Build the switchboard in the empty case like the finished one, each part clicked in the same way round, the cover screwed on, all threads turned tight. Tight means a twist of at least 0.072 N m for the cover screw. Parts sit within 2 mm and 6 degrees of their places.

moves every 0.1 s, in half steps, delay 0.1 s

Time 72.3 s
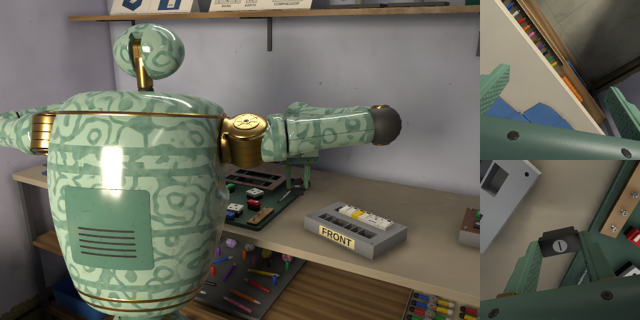C518 R547621548499600501403499478043e582562481 L373619592500600500402500480110e319571545

R565504433498438499500e488550406
R549518449499456497500e485542432
R531524469499472497500
R515526485498486499500
R506518494
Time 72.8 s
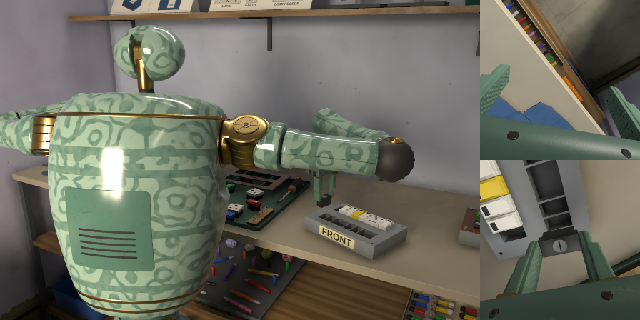C518 R561624535500600500422500438043e580571465 L373618592500600500402500480110e318572546

R501506498500498500500
hold
hold
R500506500503500502500
R500512500505500503500
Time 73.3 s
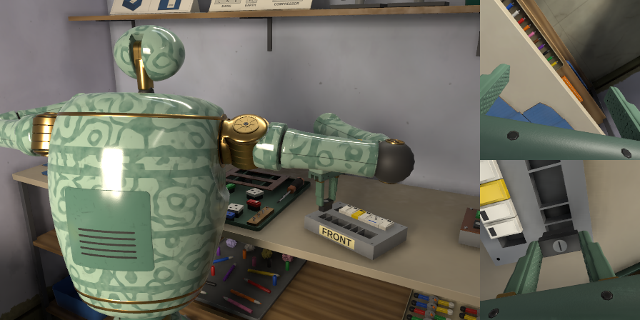C518 R561626535500600500423500436043e580571464 L373619592500600500402500480110e319572546

R501518498
R499524497
R500526500
R500526500
R501526498
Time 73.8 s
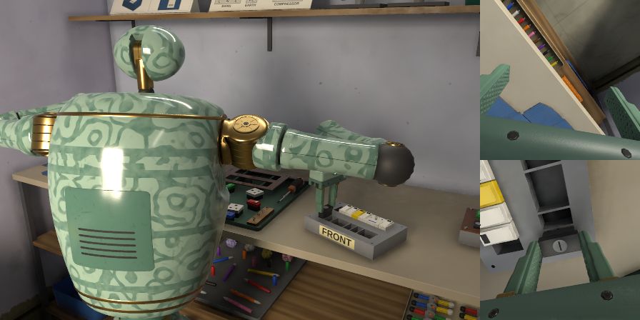C518 R561632535498600502423500436043e580572463 L373619592500600500402500480110e319572546

R501526498
R501524498
R501524498e503494504
R501512498e503490504
R501500498e501494498
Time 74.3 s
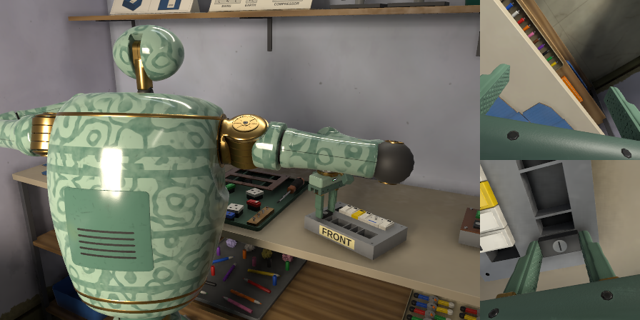C518 R561635535499600502423501436043e580571464 L373619592500600500402500480110e319572546

R501498498e499498497
hold
hold
hold
R501496498499500502510
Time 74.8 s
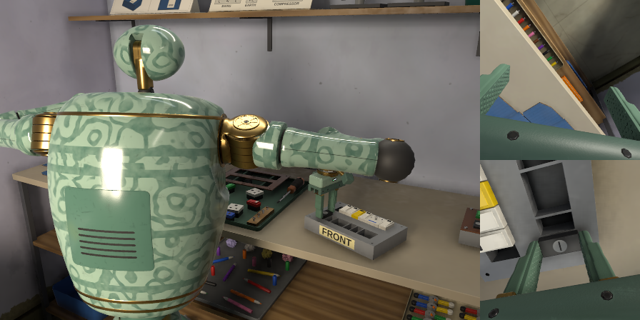C518 R561635535499600502423501436043e580570463 L373619592500600500402500480110e319571546

R501496498499500502507
R501498498
hold
R500498500
R500484500
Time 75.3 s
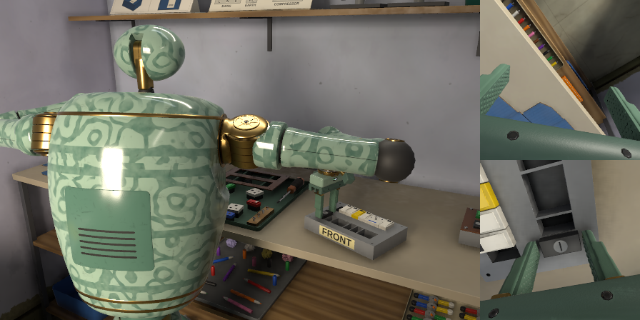C518 R561635534498600502423500436050e580570463 L373619592500600500402500480110e319571546

R496470503500502500500
R483466514500510500500
R467470527500522500500
R442476546498542499500
R422482562497562501500
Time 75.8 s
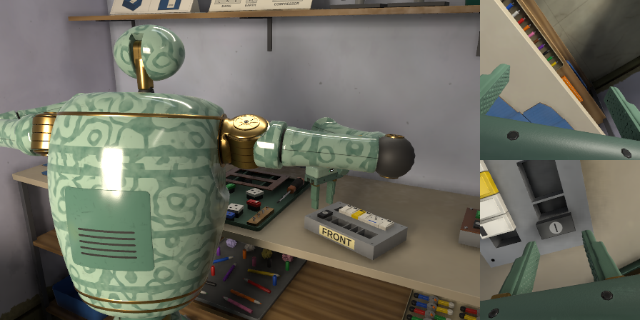C518 R556628539499600502415500447050e582566472 L373619592500600500402500480110e319571546

R406488569497576501500
R398490571499588502500
R395490565499592502500e478454634
R393490560499590502500
R402494553500580500500
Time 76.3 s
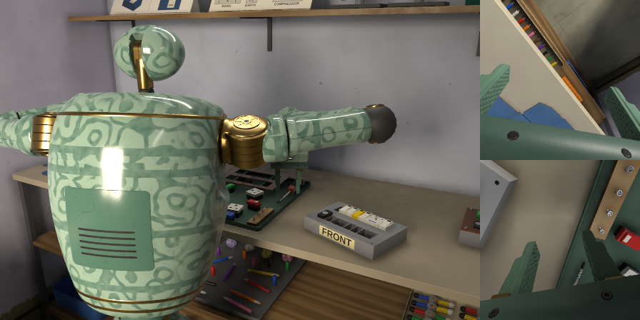C518 R530625557500600500402500520050e578554509 L373619592500600500402500480110e319572546

R412502542500566500500
R433516529500550500500
R452528521501538503500
R470532513501524503500
R485530506502514501500
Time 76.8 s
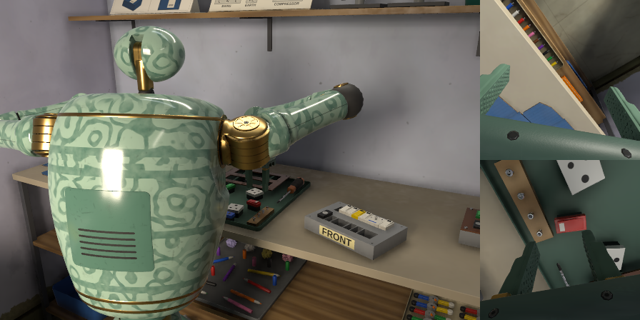C518 R510629566500600500424500565050e567551528 L373619592500600500402500480110e318572546

R496516503
R500504500
hold
hold
R500506500
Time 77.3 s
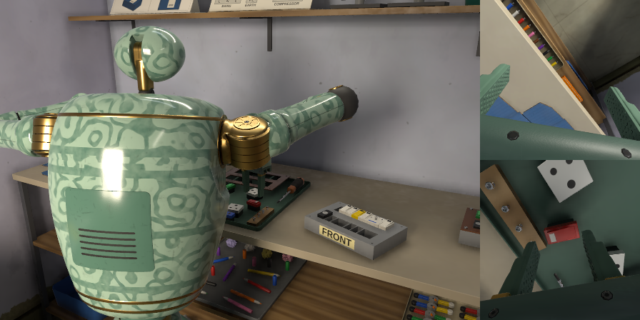C518 R509632567500600500427500568050e567552529 L373619592500600500402500480110e318572546

R501516503500498500500
R501528503
R501536503500498500500
R499530502500498500500
R500520500
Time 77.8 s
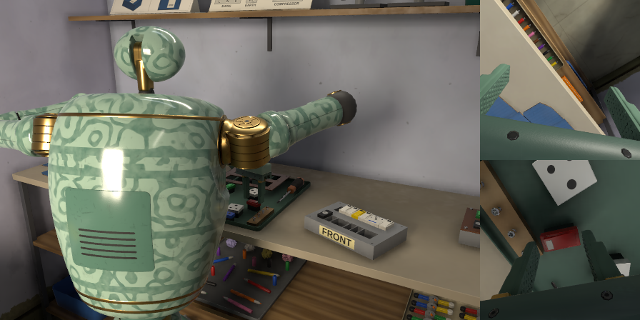C518 R509639568500600500426500567050e566556531 L373619592500600500402500480110e318572546

R500510500
hold
hold
R501498498500500500484
hold
